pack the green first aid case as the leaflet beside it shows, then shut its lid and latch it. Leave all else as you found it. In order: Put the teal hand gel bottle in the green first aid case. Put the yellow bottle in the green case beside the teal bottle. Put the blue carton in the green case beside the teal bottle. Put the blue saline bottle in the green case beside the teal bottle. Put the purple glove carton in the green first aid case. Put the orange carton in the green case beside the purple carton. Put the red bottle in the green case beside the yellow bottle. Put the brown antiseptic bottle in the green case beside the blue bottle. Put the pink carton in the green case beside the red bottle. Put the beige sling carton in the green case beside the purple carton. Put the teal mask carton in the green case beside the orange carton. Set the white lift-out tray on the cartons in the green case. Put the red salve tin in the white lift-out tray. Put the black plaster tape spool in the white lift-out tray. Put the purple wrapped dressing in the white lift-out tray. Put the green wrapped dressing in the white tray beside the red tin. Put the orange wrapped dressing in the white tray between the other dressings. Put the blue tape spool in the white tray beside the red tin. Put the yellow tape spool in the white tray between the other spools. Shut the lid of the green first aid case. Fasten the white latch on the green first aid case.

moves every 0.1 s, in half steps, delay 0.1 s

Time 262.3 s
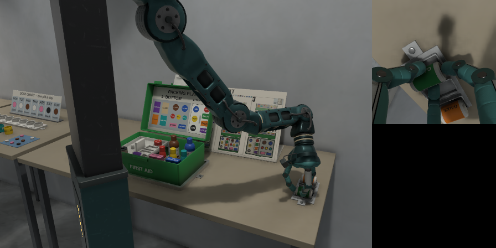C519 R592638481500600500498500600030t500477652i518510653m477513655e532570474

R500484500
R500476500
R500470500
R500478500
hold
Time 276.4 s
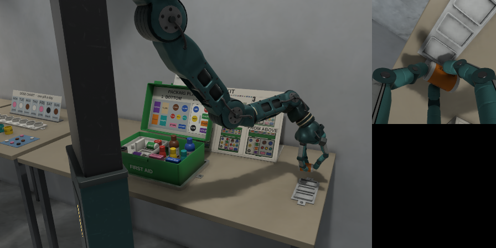C519 R606627507507600497408508538029t500481652i520512654m477513654e529569481

R483494542503484506500
R491498523
hold
R500500500
hold
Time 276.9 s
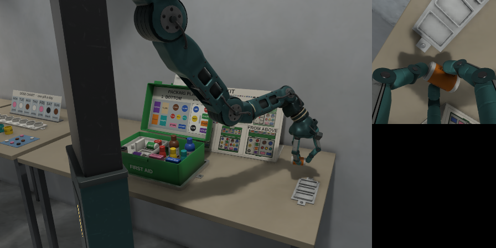C519 R603626513505600498405505532029t500481652i520512654m477513654e529569483

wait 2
B500500497
B500500489
B500500476
R500500497 B500500463
B500500452
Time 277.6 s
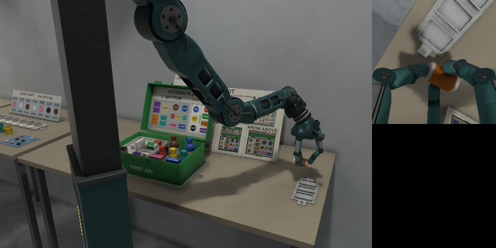C519 R607627505505600498407505537029t500481652i520512654m477513654e531569480

R501500496 B500500442
B500500434
B500500426
B500500422
R501500498 B500500419
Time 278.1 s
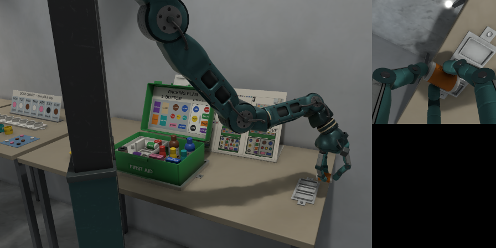C519 R616627473504600497417505556029t500481652i520512654m477513654e537569463

B500500419
B500500420
B500500423
B500500428
B500500436
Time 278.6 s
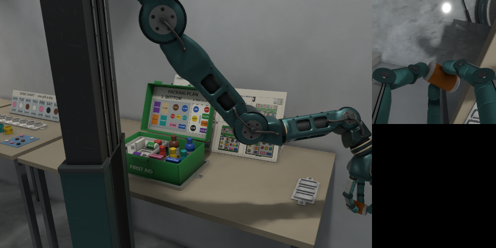C519 R618627429503600496437505577029t500481652i520512654m477513654e539569442

R500500502 B500500446
B500500456
R500500504 B500500467
B500500480
hold
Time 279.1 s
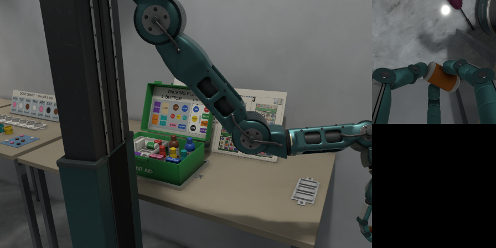C519 R613627404502600496451505587029t500481652i520512654m477513654e538569432

R502498502 B495500499
B488500501
R498498502 B479500501
B471500501
R494496502 B463500501
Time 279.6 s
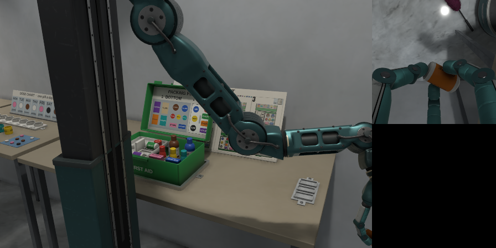C519 R608627406502600496451505587029t500481652i520512654m477513654e531569434

B456500501
B449500501
B443500501
B438500501
B434500501
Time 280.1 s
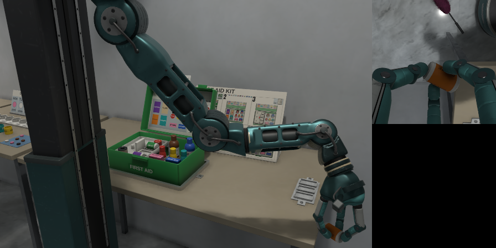C519 R584627413502600496451505587029t500481652i520512654m477513654e505569442

B430500501
B427500501
B426500501
B426500501
B426500501
